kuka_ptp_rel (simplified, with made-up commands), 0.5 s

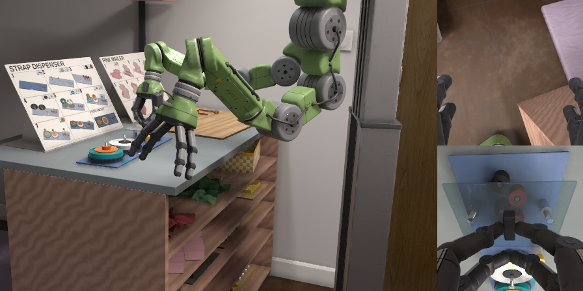R joints 4 24 39 50 149 137 -37, 634 -147 72, 9 33 -94, -98 21 -2, 9, tips 19 -13 146, 18 12 146, -18 6 144, -18 -8 144. L joints 45 -11 65 77 130 135 -129, 425 542 132, 30 30 -91, 82 -57 8, 126, tips 18 74 147, 18 -74 147, -18 -74 147, -18 74 147. Torso joints 677. Base. Camera 182 1621 449, 10 -96 -24, -99 -11 3

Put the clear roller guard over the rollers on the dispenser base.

R: PTP_REL {A1 -0.06, A2 -0.42, A3 -1.03, A4 0.69, A5 0.98, A6 -1.98, A7 0.91}
R: GRIP(0.0)
